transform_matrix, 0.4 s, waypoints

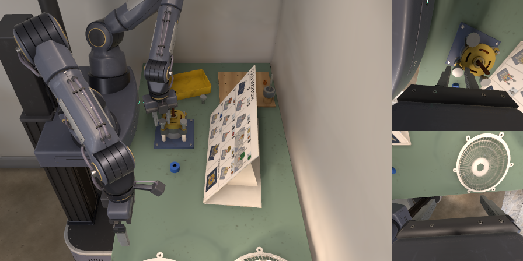R 231 -542 256, 0 0 -100, 0 -100 0, 110. L 276 -58 114, 0 0 -100, 95 30 0, 33. Base. Camera 402 -1026 1086, 0 69 -73, 100 0 0
right matrix: 1.000 0.000 -0.002 0.231 0.000 -1.000 0.001 -0.542 -0.002 -0.001 -1.000 0.256; gripper: 0.110
left matrix: -0.303 0.953 0.002 0.276 0.953 0.303 0.000 -0.058 0.000 0.002 -1.000 0.114; gripper: 0.033
base: 0.000 0.000 0.000

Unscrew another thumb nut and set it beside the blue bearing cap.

right matrix: 1.000 0.000 -0.001 0.231 0.000 -1.000 0.000 -0.542 -0.001 0.000 -1.000 0.256
left matrix: -0.220 0.976 0.001 0.276 0.976 0.220 0.001 -0.058 0.000 0.001 -1.000 0.114; gripper: 0.000
